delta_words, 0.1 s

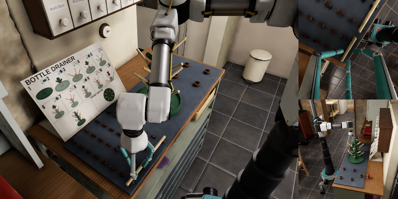R -45 659 381, 0 100 -1, 82 -1 -57, 38, tips 0 -25 199, 22 12 200, -22 13 199. Camera 723, 0 66 75, 100 0 0

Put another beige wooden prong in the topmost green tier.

R right 1 down 6 away 2 open 1t500501500i501501500m500500500
